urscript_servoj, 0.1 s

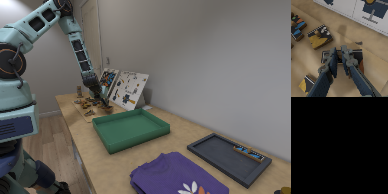R joints -42 45 -16 128 146 44 20, 476 317 72, 45 56 -70, 77 -63 0, 11. Torso joints 397. Base. Camera 137 -635 385, 57 78 -27, 81 -59 0
servoj([-0.7309, 0.7902, -0.2834, 2.2348, 2.5559, 0.7683, 0.3421])
rq_move(235)
set_torso([0.397])
set_base([0.000, 0.000, 0.0000])

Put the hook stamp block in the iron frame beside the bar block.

servoj([-0.6805, 0.7021, -0.2968, 2.2661, 2.4722, 0.7285, 0.3821])
rq_move(255)
set_base([0.000, 0.000, -0.0001])
